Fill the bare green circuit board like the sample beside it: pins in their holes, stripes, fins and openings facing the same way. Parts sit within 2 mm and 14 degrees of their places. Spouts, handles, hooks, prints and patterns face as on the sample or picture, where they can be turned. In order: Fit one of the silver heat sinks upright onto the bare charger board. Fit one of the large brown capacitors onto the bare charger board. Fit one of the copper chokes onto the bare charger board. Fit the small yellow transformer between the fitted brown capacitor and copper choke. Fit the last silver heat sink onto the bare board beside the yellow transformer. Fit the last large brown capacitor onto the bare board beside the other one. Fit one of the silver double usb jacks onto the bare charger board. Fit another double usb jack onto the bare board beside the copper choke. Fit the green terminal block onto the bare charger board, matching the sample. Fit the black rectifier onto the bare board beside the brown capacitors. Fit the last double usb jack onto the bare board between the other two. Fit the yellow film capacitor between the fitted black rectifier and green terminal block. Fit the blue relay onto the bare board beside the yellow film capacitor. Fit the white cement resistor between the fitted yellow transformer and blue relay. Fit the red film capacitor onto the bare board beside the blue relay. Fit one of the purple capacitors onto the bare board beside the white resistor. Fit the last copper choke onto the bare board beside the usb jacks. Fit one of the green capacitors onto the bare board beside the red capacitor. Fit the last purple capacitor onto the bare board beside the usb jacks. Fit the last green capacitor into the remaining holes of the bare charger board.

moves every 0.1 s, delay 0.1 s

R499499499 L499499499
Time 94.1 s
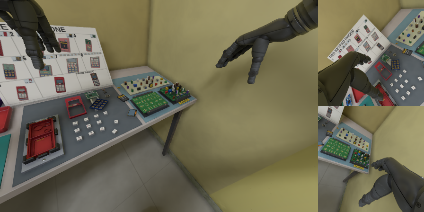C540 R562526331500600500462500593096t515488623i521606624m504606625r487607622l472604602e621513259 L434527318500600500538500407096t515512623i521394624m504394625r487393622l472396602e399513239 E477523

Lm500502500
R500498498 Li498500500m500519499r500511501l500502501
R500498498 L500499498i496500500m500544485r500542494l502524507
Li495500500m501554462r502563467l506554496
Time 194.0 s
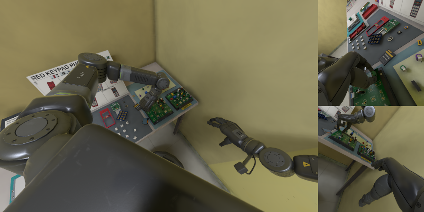C558 R568630290488595527463470588096t515488623i521606624m504606625r487607622l472604602e628532231 L478647337500600500581500558006t515467625i516438625m507455563r489457556l478458551e432569337 E526557

L499493500t500507500i500495500m500500502r500501501l500501501
L499491500m500499504l500500503
L499488501500497500500m500500506r500502506l500501504
L500486503500494500500m499500506r500501504l501502505
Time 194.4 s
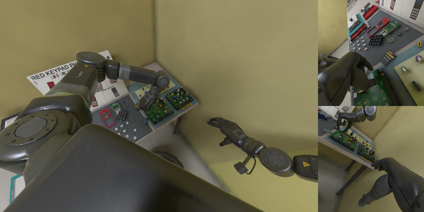C558 R568630291488595527463470588096t515488623i521606624m504606625r487607622l472604602e628532231 L478644337500600500581500558015t515473625i516433625m507454566r490458557l478458553e432568338 E526557

L501490508500486500500r500502507
L501495514500477500500r500501505l501500502
L500498518500469500500i499500500m500500502l501500502
L501499520500465500500r500500502e494500498
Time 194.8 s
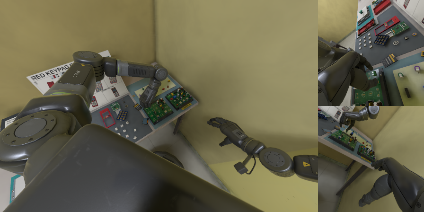C558 R568630291488595527463470588096t515488623i521606624m504606625r487607622l472604602e628532231 L479641342500600500563500578016t515474625i516432625m506455570r490460565l478460557e430567337 E526557

L501500521500463500500e494500498
L501499522501463500500m500501501l500501501e493501498
L501500521501463500500e491502497
L501499521500464499500m500501501e489501496
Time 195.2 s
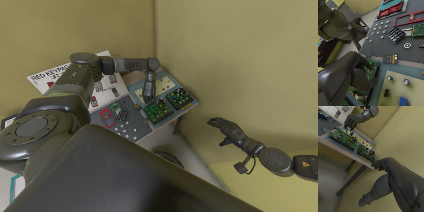C558 R568630291488595527463470588096t515488623i521606624m504606625r487607622l472604602e628532231 L479641352499600500511500599015t515474625i515432626m506456572r490460566l478461559e428568336 E526557

L501500521500465499500m500500502
L501502521501465500500
L501506517501471500500m500500501
L500509512500478500500
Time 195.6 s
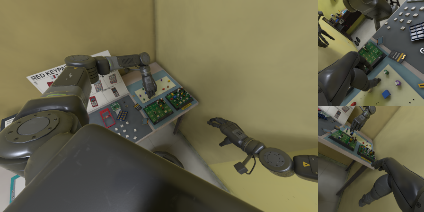C558 R568630290488595527463470588096t515488623i521606624m504606625r487607622l472604602e628532231 L480643362500600500455500589015t515474625i515432626m506456574r490460566l478461559e423570334 E526557

L500508506500487500500
L500505502501494500500
L500502500
hold
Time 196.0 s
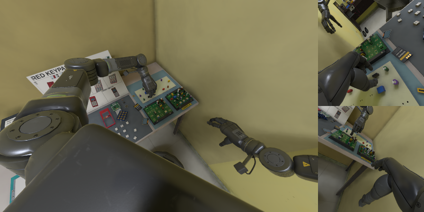C558 R568630290488595527463470588096t515488623i521606624m504606625r487607622l472604602e628532231 L480646364499600500444500583015t515474625i515432626m506456574r490460566l478461559e422571334 E526557

hold
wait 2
L500504499500501499500t500496500i500503500
L500508499t500494500i501506500
L500507498500501500500t500494500
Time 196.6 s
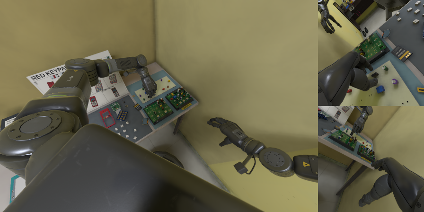C558 R568630290488595527463470588096t515488623i521606624m504606625r487607622l472604602e628532231 L480647364500600500444500583012t515472625i515434626m506456574r490460566l478461559e422572334 E526557

L500504499t500494500i501506500
L500502499t500495500i500505500
Lt500495500i500506500
Lt499494500i500506500
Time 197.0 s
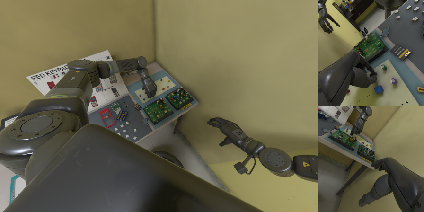C558 R568630290488595527463470588096t515488623i521606624m504606625r487607622l472604602e628532231 L480649364500600500445500584001t515465625i516441626m506456574r490460566l478461559e423573333 E526557

Lt500494500i501506500
Lt500498499i500503499
Lt501494497i501507497m500500499r500500499
L500499499t501489496i502511496m500500497r500500497l501499497
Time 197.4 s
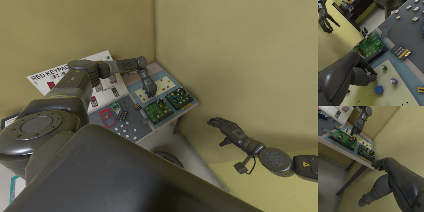C558 R568630291488595527463470588096t515488623i521606624m504606625r487607622l472604602e628532231 L480649364500600500445500584000t515463625i516444626m506456574r490460566l478461559e423573334 E526557

L500498499t501487495i502512495
L500494499i502511496m500500497r500500497
L500490499t502488496i502512496m500500497r500500497l501500498
L501484496m500500497l500500498e494489501
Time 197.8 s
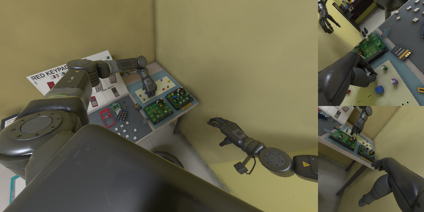C558 R568630290488595527463470588096t515488623i521606624m504606625r487607622l472604602e628532231 L480648364500600500445500584000t515461624i516445626m506456570r490460563l479460556e423573333 E526557

L504481491m500500497r500500497l500500498
L511486478
L517494465m500500497r500499497l500499498
L518501461500499500500
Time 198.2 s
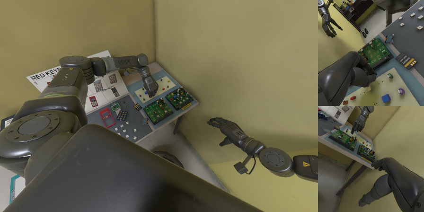C558 R568630290488595527463470588096t515488623i521606624m504606625r487607622l472604602e628532231 L484642357500600500445500584000t515462624i516445626m506456567r490460560l478460554e420569333 E526557

L517505466m500500497r500499498l500499498
L511506479
L504504492
L500502498m500499499r500499499l500499499
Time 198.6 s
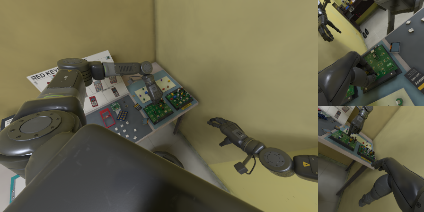C558 R568630291488595527463470588096t515488623i521606624m504606625r487607622l472604602e628532231 L490644346500600500444500583000t515462624i516445626m506456564r490459557l478459552e417570332 E526557

hold
hold
Lr500498499
L500499499500499500500
L499499500498496498500
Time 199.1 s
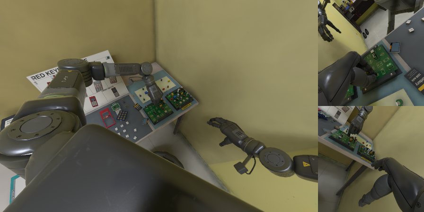C558 R568630291488595527463470588096t515488623i521606624m504606625r487607622l472604602e628532231 L490644345500600500444500583000t515462624i516445626m506455563r490457556l478458551e417571332 E526557

L499500500497493496500
L499502500498495497500
L500504499
L500505499
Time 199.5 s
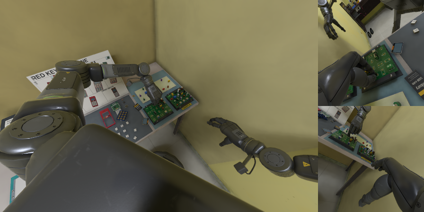C558 R568630291488595527463470588096t515488623i521606624m504606625r487607622l472604602e628532231 L490645345504600497439505579000t515462624i516445626m506455563r490457556l478458551e415572331 E526557

L500505499
hold
hold
hold
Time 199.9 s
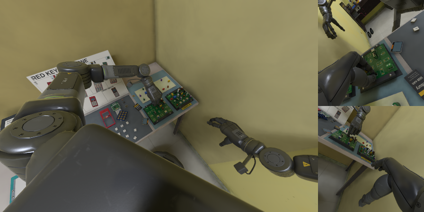C558 R568630291488595527463470588096t515488623i521606624m504606625r487607622l472604602e628532231 L490647345504600497439505579000t515462624i516445626m506455563r490457556l478458551e415573331 E526557

Lt501494498i501506498
L499498499t501500500i500501500
Lt500501500i500499500
L500499500t500501500i500498500
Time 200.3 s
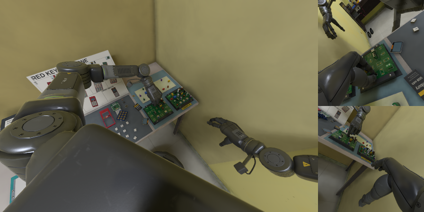C558 R568630290488595527463470588096t515488623i521606624m504606625r487607622l472604602e628532231 L489647345504600497439505579000t515463625i516444626m506455563r490457556l478458551e415572330 E526557

L500498500t500502500
L500496499t500502500i500497500
L500493499t500508500i499492500m500502503r500502504l501502502
L500490500t500509500i499490500m500501503l500501503e499493502
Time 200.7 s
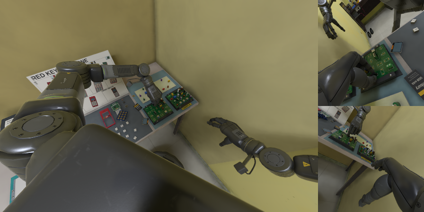C558 R568630290488595527463470588096t515488623i521606624m504606625r487607622l472604602e628532231 L490646345504600497439505579002t515465625i516442626m506455563r490457556l478458551e415572330 E526557

L500484505m500501507r500502507l501502506
L499481512501501501500m500500505l500501504
L499488529501502502500r500500504
L499500543501503502500m500500502r500500502l500500502
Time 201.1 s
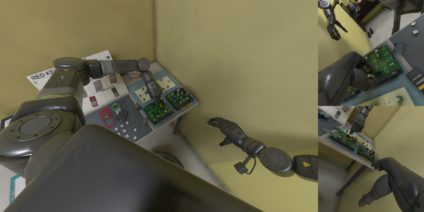C558 R568629291488595527463470588096t515488623i521606624m504606625r487607622l472604602e628532231 L489639350503600498440503580014t515473625i515432626m507456570r490459563l478460557e415569332 E526557

L500511546501504502500i500500499m500500502r500500502
L500515541502504502500m500500502
L499513525m500500502l501500501
L499507510m500500502
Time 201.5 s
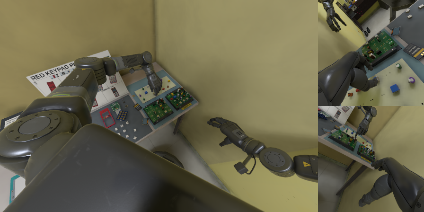C558 R568629290488595527463470588096t515488623i521606624m504606625r487607622l472604602e628532231 L489644368500600499444501583014t515474625i515432625m507457572r490459565l478460558e430572336 E526557

L499503502
Ll500501501e502497501
hold
hold
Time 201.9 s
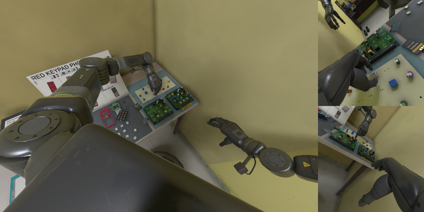C558 R568629290488595527463470588096t515488623i521606624m504606625r487607622l472604602e628532231 L489646370500600500444500583015t515474625i515432625m507457574r490459566l479461559e433573337 E526557

L500504499500501500500t500496500i499501500
L500507499t500494500i499504500
L500506499i500504500
L500503499t500495500i500504500
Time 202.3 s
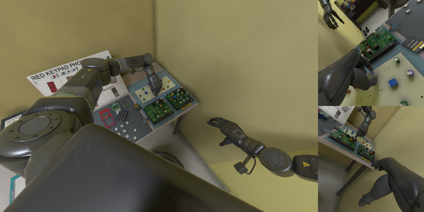C558 R568630290488595527463470588096t515488623i521606624m504606625r487607622l472604602e628532231 L489648370500600500444500583009t515469625i515434625m507457574r490459566l479461560e434573336 E526557

Lt500495500i500504500
L500500499t500495500i500504500
Lt500501499i500505500
L500499499500501500500t500501499i500503500
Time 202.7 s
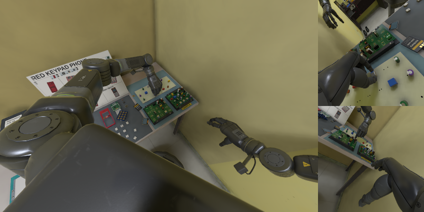C558 R568630290488595527463470588096t515488623i521606624m504606625r487607622l472604602e628532231 L489649370500600500444500583004t515467625i515439626m507457574r490459566l479461560e435574336 E526557

Lt501484495i502513496m500500499r500500499l500499499
L499498499t504468487i505525488m500500497r500500497l501500497
L499494499t505460480i507534481l501500497
L500488499i507534480m500500497r500500497l501500497
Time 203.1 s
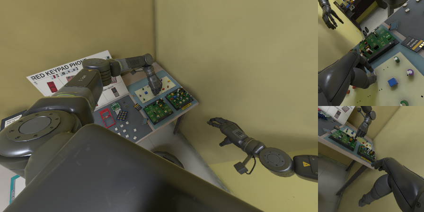C558 R568630290488595527463470588096t515488623i521606624m504606625r487607622l472604602e628532231 L489648370500600500445500584001t515464624i516441625m507456571r490459563l479461557e435573336 E526557

L500478497m500500497r500500497l501500497
L501472493m500500497
L506476481t507462480m500500497r499500497l500500498
L510485465e478491496
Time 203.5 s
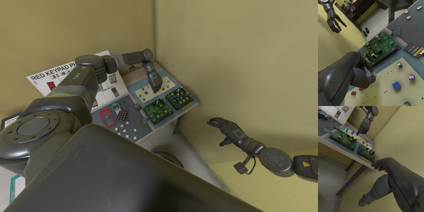C558 R568630290488595527463470588096t515488623i521606624m504606625r487607622l472604602e628532231 L490639367500600500445500584000t512464624i517441625m507456568r491460560l480461554e431570337 E526557

L515493450500499500500t510462480i506533481m500500497r500499497l500499498e477494494
L519498438e481498494
L520503434t511462480m500500497r500499498
L518506439m500499498r499499499l500499499
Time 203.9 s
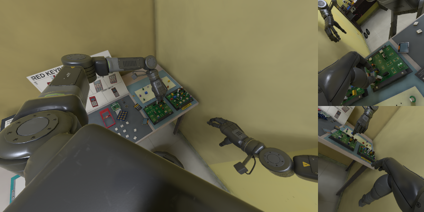C558 R568630290488595527463470588096t515488623i521606624m504606625r487607622l472604602e628532231 L497637345500600500444500583000t511464624i517441625m507456565r490459557l479460552e422568334 E526557

L513512453
L508516470
L504513486t511462480r500499499l500499499
L501508496
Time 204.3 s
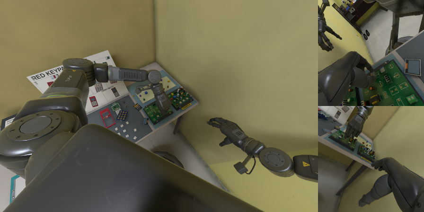C558 R568630291488595527463470588096t515488623i521606624m504606625r487607622l472604602e628532231 L502643327500600500444500583001t512464624i517441625m507455563r490458557l478459551e420571333 E526557

L500503500
hold
hold
L500500500500493500500
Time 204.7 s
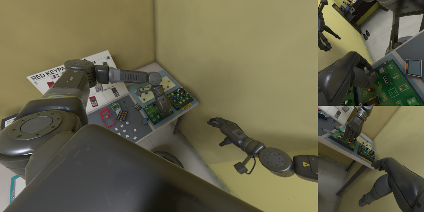C558 R568630291488595527463470588096t515488623i521606624m504606625r487607622l472604602e628532231 L502644327500600500444500583001t516465624i516441625m507455563r490458556l478458551e421572333 E526557

L500501501500488500500
L499502500500491500500
L499502500
L499503500
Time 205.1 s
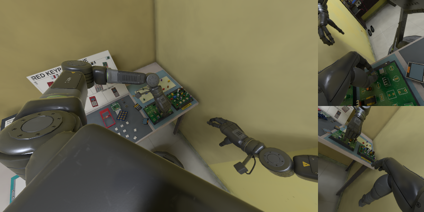C558 R568630291488595527463470588096t515488623i521606624m504606625r487607622l472604602e628532231 L502645327500600500435500576001t519464624i516441625m507455563r490458556l478458551e418573332 E526557

L500505500
L500507500t502462480m500500499r500499500e502500501
L499509500
L498510500
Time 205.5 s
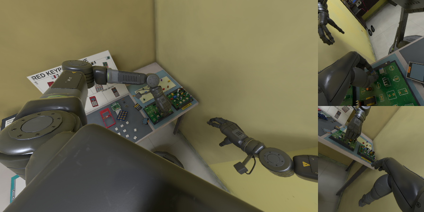C558 R568630291488595528463470588096t515488623i521606624m504606625r487607622l472604602e628532232 L503646328500600500435500576001t520464624i516441625m507455563r490457556l478458551e419573332 E526557

L498512499
hold
L498512500
L498510500
L498507500
L498505500
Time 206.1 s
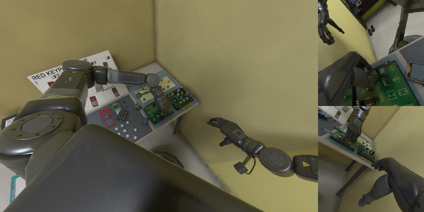C558 R568630291488595528463470588096t515488623i521606624m504606625r487607622l472604602e628532232 L503646328500600500435500576001t520464624i516441625m507455562r490457556l478458551e419572333 E526557

L498504500
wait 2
L498502500
L498500500
L499498500
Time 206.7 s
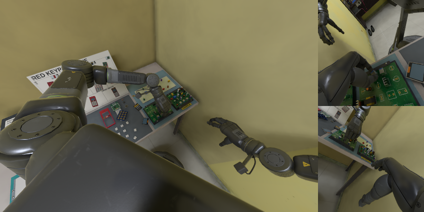C558 R568630291488595527463470588096t515488623i521606624m504606625r487607622l472604602e628532231 L502646327500600500435500576001t520464624i516441625m507455562r490457556l478458551e418572332 E526557

L499497500
hold
L500498499
hold
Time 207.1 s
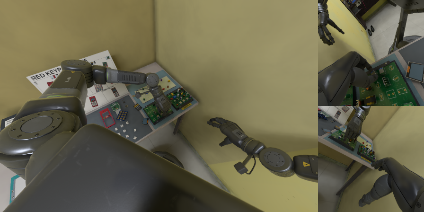C558 R568630290488595527463470588096t515488623i521606624m504606625r487607622l472604602e628532231 L502645327500600500435500576001t520464624i516441625m507455562r490457556l478458551e418572332 E526557

hold
hold
hold
L500498500501507500500
L500498501502514501500
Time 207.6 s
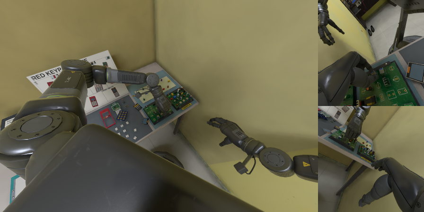C558 R568630291488595527463470588096t515488623i521606624m504606625r487607622l472604602e628532231 L502645327500600500435500576001t520464624i516441625m507455562r490457556l478458551e418572332 E526557

L500498501502513501500
L500498500501509501500
L500500500501505501500
L499502500
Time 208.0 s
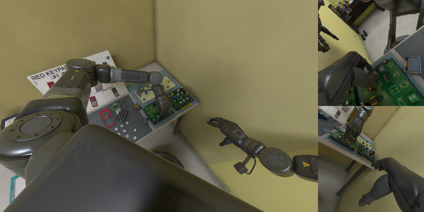C558 R568630291488595527463470588096t515488623i521606624m504606625r487607622l472604602e628532231 L502644328499600502449498586001t520464624i516441625m507455562r490457556l478458551e422572334 E526557

L499503499
L500504499
L500505499
L500507499
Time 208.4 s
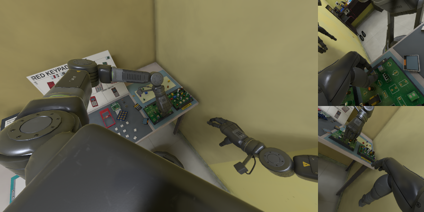C558 R568630291488595527463470588096t515488623i521606624m504606625r487607622l472604602e628532231 L502646328498600503450497587001t520464624i516441625m507455562r490457556l478458551e423573334 E526557

L500509499
L499510500
L499511500
hold
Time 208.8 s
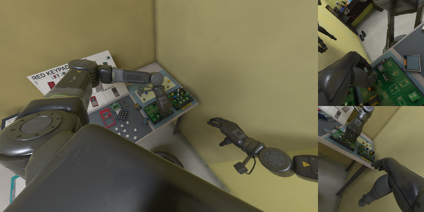C558 R568630291488595528463470588096t515488623i521606624m504606625r487607622l472604602e628532232 L503646328499600503450497587000t520464624i516441625m507455562r490457556l478458551e424573334 E526557

L499508500
L499506500e501499501
L499504500
L499502500
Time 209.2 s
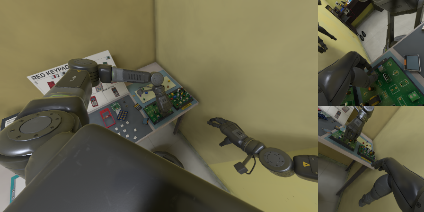C558 R568629291488595528463470588096t515488623i521606624m504606625r487607622l472604602e628532231 L502646328498600503450497587001t521464624i516441625m507455562r490457556l478458551e424572334 E526557

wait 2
L499500499
L499498499
L499497499
L500496499
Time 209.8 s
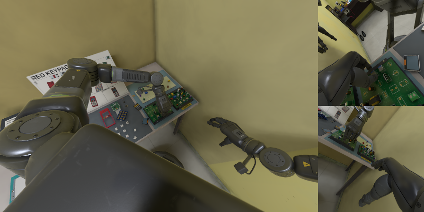C558 R568629290488595527463470588096t515488623i521606624m504606625r487607622l472604602e628532231 L502645328498600503450497587001t520464624i516441625m507455562r490457556l478458551e423572334 E526557

hold
L500498500
hold
hold
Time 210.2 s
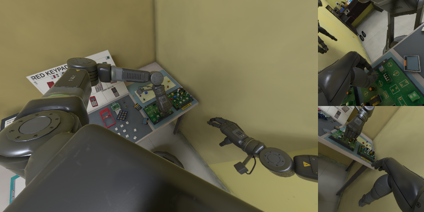C558 R568629291488595527463470588096t515488623i521606624m504606625r487607622l472604602e628532231 L502644328498600503450497587001t520464624i516441625m507455562r490457556l478458551e423571334 E526557

L500500499500507499500
L500500499499513497500
L500500499499513498500
L500500499499509499500
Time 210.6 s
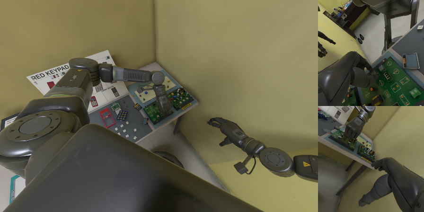C558 R568629291488595527463470588096t515488623i521606624m504606625r487607622l472604602e628532231 L503645328501600502459498591001t520464624i516441625m507455562r490457556l478458551e425572334 E526557

L501501499
L500502500
L499503500501500500500
L499504500
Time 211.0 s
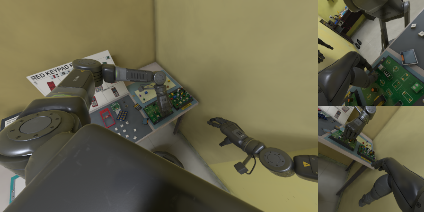C558 R568629290488595527463470588096t515488623i521606624m504606625r487607622l472604602e628532231 L503645328502600501467500594001t520464624i516441625m507455562r490457556l478458551e427573335 E526557

L499506499
L499507500
L499507500
L499508500
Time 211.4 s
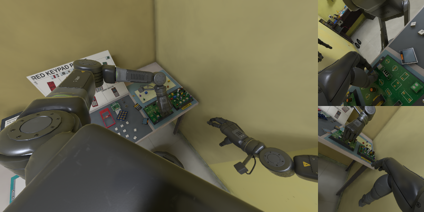C558 R568629291488595527463470588096t515488623i521606624m504606625r487607622l472604602e628532231 L503647328502600502467499594000t520464624i516441625m507455562r490457556l478458551e427574335 E526557

L499509500
hold
L499506500
L499504500
L499502500
L499500500
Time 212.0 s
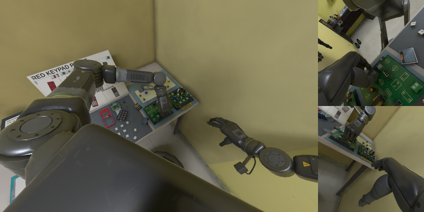C558 R568629291488595528463470588096t515488623i521606624m504606625r487607622l472604602e628532231 L503647328502600502467499594001t520464624i516441625m507455562r490457556l478458551e427574335 E526557

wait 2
L499499500t500471487i505527488
Lt500490497i502510497
L500499500t500501500i500500499
L500499499t500501500i500499500
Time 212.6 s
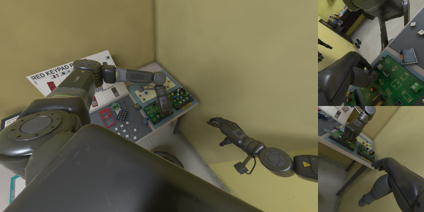C558 R568629291488595527463470588096t515488623i521606624m504606625r487607622l472604602e628532231 L503646328502600502467499594003t520465625i516439625m507455562r490457556l478458551e427574335 E526557

L500498499t500502500i500499500
L499496499t500502500i500499500
L499493500t499506500i500495500m500500502r500501501l500501501
L500490500t497509500i500492500r500500503e500493502
